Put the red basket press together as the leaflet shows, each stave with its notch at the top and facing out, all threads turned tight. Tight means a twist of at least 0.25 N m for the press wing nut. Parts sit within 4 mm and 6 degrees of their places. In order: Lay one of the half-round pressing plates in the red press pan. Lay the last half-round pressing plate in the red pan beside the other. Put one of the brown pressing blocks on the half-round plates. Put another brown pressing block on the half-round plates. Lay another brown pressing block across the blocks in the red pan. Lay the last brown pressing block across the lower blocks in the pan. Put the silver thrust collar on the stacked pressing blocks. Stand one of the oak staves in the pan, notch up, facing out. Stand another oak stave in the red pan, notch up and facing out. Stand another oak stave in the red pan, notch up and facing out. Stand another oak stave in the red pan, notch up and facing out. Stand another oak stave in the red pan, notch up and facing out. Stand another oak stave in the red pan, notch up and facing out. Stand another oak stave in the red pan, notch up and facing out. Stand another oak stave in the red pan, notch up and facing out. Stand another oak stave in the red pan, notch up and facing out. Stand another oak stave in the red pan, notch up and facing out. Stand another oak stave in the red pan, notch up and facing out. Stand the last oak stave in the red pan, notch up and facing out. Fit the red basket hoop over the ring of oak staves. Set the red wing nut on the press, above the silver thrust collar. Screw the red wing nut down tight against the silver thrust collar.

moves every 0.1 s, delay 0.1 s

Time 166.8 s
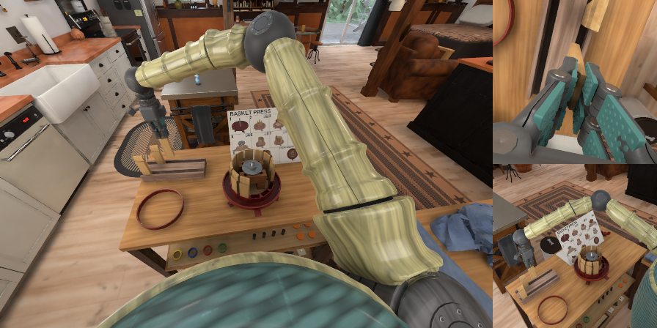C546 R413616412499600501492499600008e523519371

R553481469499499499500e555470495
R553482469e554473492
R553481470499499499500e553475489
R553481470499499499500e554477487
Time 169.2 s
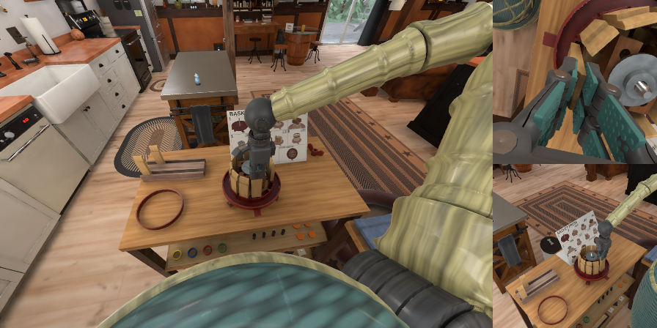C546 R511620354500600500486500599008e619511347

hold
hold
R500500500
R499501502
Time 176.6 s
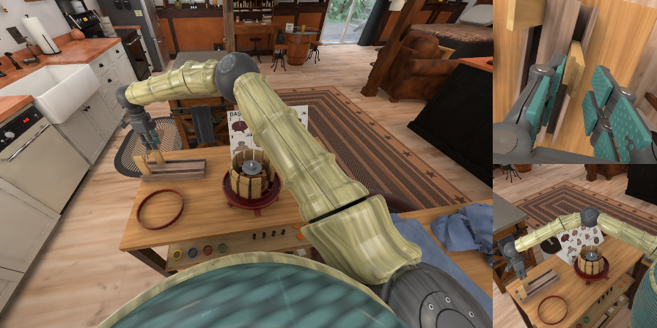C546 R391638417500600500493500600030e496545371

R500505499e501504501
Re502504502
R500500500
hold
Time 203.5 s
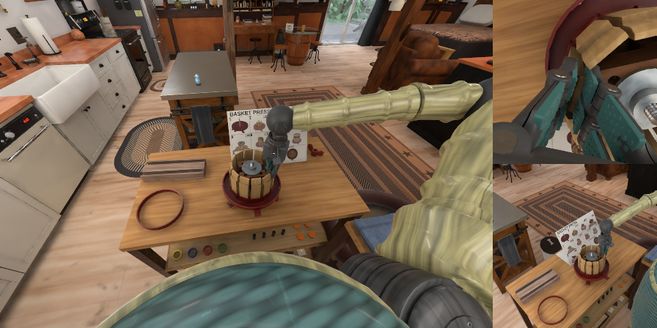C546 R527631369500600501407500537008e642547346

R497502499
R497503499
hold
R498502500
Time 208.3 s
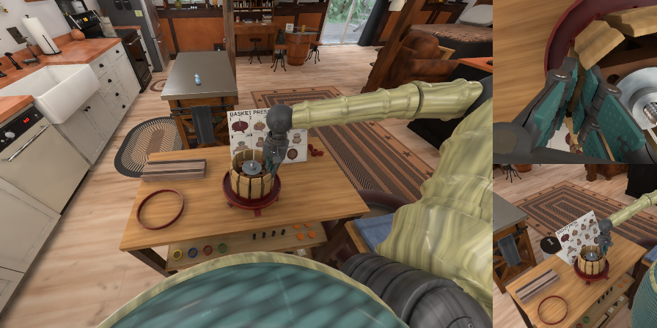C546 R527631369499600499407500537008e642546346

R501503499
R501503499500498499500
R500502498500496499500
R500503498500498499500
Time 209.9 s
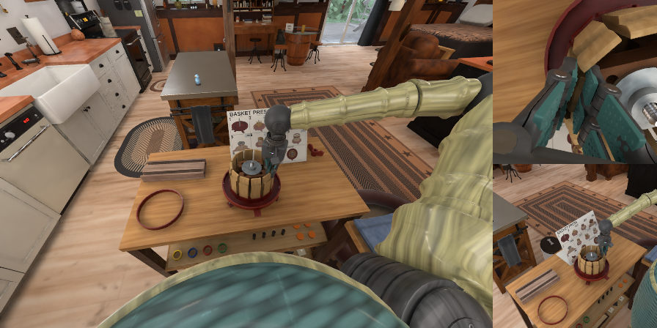C546 R526631369501600499407501537008e640544347

R499503500500498501500
R500503501501500501500
R500502501501502501500
R500502501
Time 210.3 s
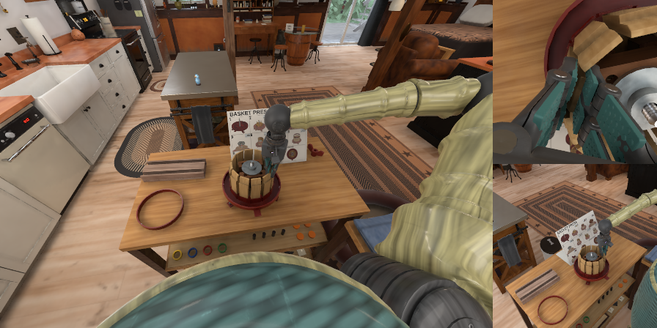C546 R527631370500600499407501537008e640545347

R501503501501502501500
R501503502501500500500
R502502501501498500500
R501503501501497500500
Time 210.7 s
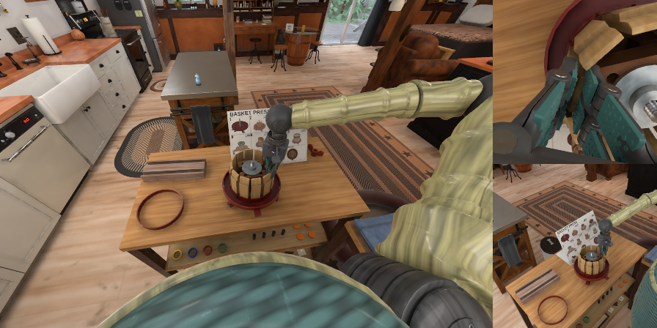C546 R527631370500600499407500537008e641545346

hold
R502503500501500499500
R502503500501501499500
R501502500501502499500
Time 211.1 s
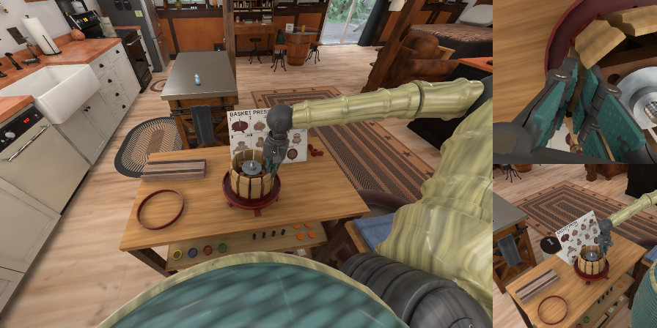C546 R528631370499600499407500536008e642546345

R501503500501503499500
R501503499500501499500
R500503499500498499500
R500503498500497499500
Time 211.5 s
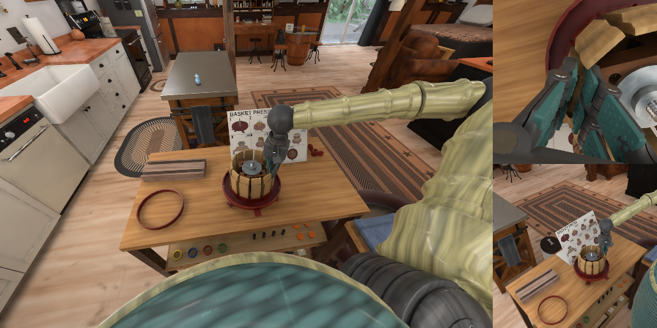C546 R528631369499600499407499538008e642546345

hold
R500502497500501500500
R499503497500503500500
R499503497
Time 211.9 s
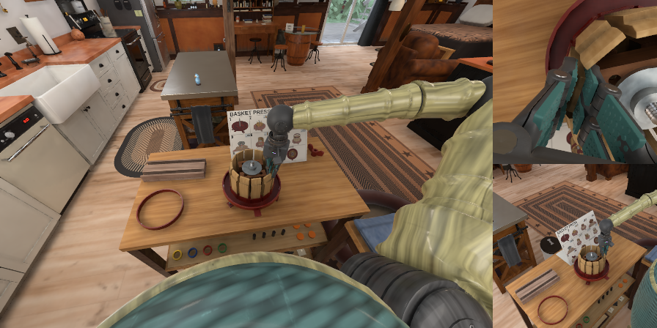C546 R528631369499600500407499537008e642545345

R498503497499499500500
R498503497499497500500
R498502497498497500500
R498503497498500500500
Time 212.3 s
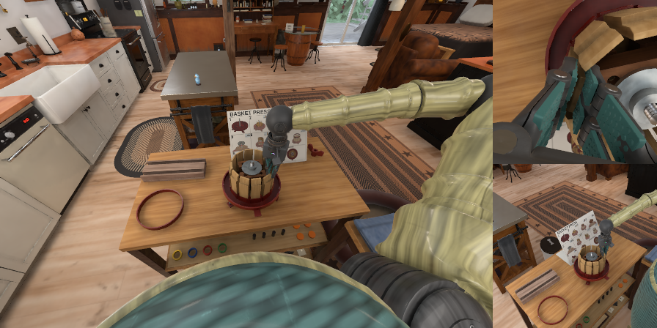C546 R527631369500600501407500536008e641544346

R498503497498502501500
R498503498498502501500
R497502498498502501500
R497503498498500501500
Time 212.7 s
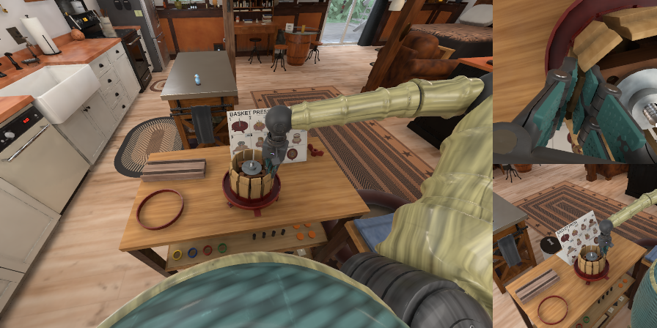C546 R527631369501600501407500538008e640544346

R498503499499497501500
R499502500
hold
R499503501
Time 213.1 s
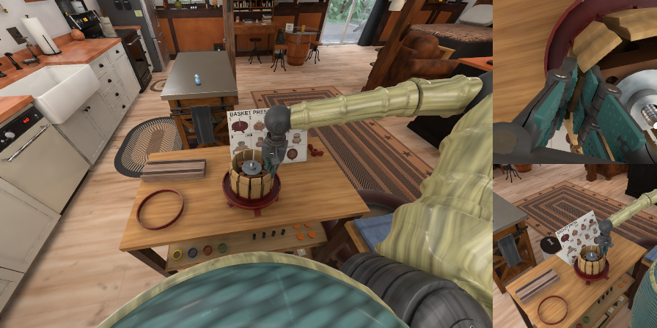C546 R527631369501600500407501536008e640544347

R499503502499502501500
R500502501500503501500
hold
R500502500
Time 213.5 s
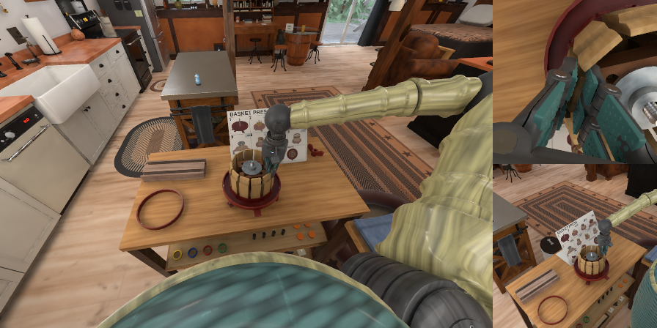C546 R527631369500600499407501538008e641544346

hold
hold
R499500500500500500500
hold
hold
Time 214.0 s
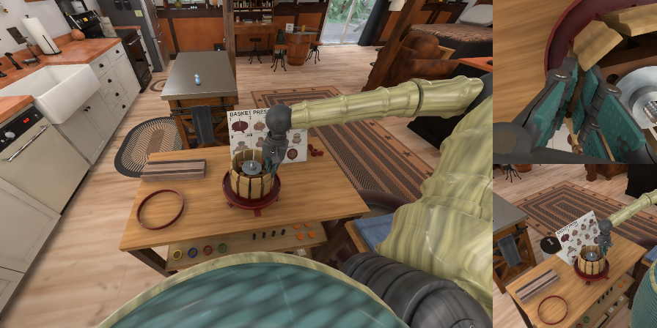C546 R527631369500600499407500538008e640544346

hold
R500500500500500500514
R500501500
R500502500501499500500
hold
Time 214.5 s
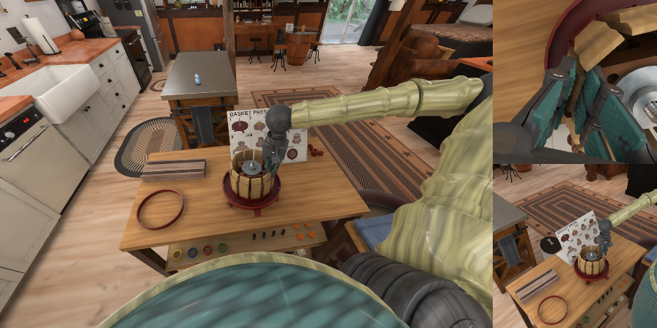C546 R527632369500600499407500537022e641544346

R499499500
R499492500
R499482499
R495466498
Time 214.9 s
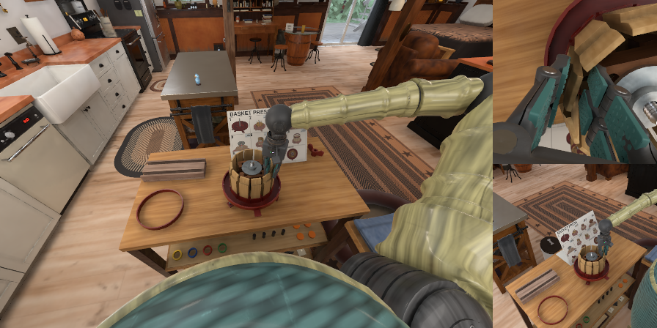C546 R527629369500600500407500537022e641543345

R488453496500500500510e495481498
R471459491e478474510
R453475486e459467523
R442496484e445469532
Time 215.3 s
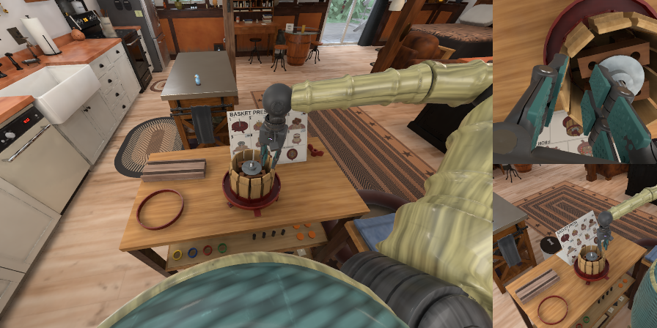C546 R518613367500600500407500537032e631532349

R440512484500499500500e438477535
R441520483e434483534
R441522483500499501500e432487531
R440523482e430493529
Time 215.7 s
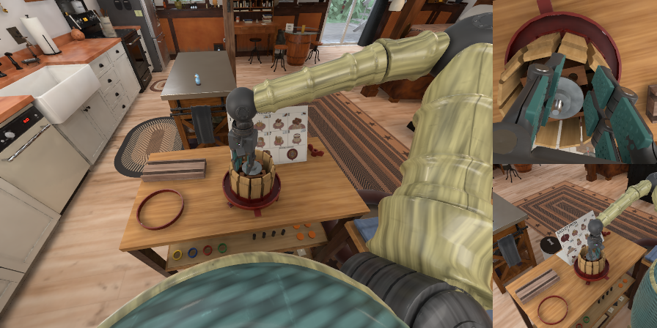C546 R493617360501600500407501536032e603523364

R440523482e429498526
R441524482500499501500e428501522
R442526482e429505519
R444529483e431510516
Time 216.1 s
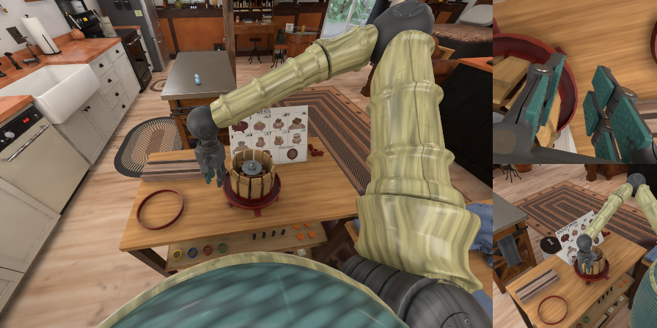C546 R468628353501600500406501535032e571522374

R445532484e433515513
R447536485e434520510
R450539485e437523507
R453541486e441526505
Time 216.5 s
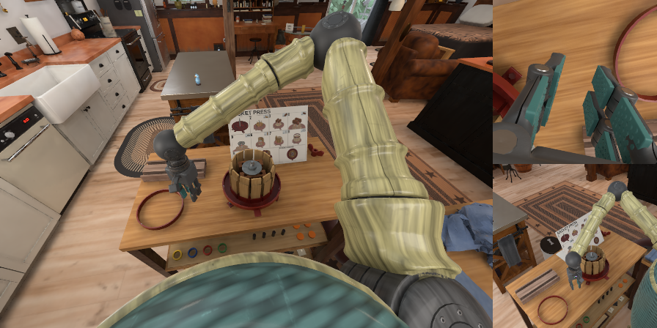C546 R445642346501600500406501535032e542530378

R458540487e448527503
R469531491
R481520494
R491510497
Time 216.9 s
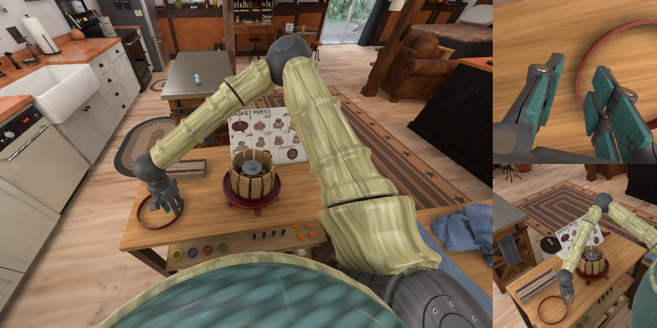C546 R429656342501600500406501535032e525539379

hold
hold
hold
R502509505
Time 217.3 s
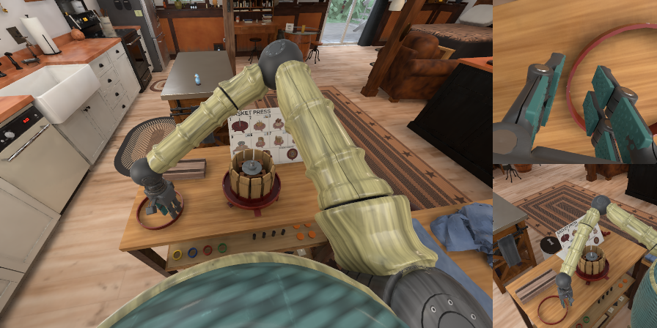C546 R428658341500600500406500535032e524539379

R503518509499500500500
R503527509e501520506
R503531506e499522506
R501524503
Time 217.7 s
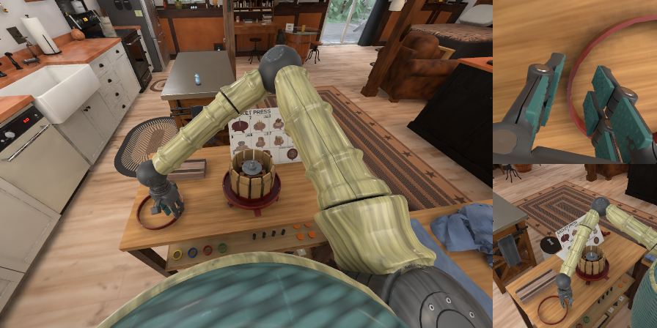C546 R429667345500600499406501535032e523547381

R500514500501501501468
hold
R500502499500500500500
hold
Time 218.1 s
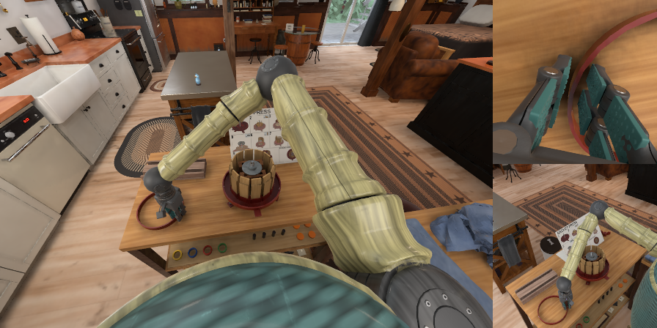C546 R429672345500600500407500536006e522548381

R500499500
R500493500
R500483500e508491500
R504467500500503500500e513481498
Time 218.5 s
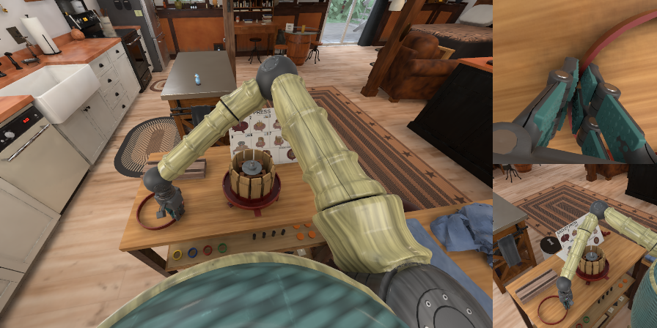C546 R429669345501600499406501535006e523547381

R510454502500509501500e522470496
R519448503500517501500e534465496
R529448505500524500500e541464494
R534449506500527500500e546464492
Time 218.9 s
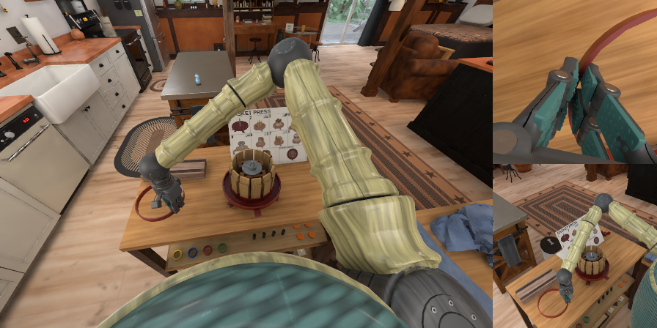C546 R437649346501600499417501556006e536533379

R536451506499527500500
R539454507499528500500
R542457507499529499500e554471486
R544459508499529499500e557475484
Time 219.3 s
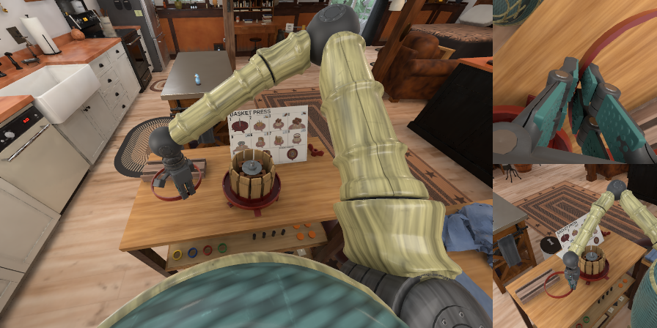C546 R452632349501600497444503583006e558519374

R546461509499529500500e558476479
R548463509500531500500e563480477
R550466508500532499500
R553475508499530499500
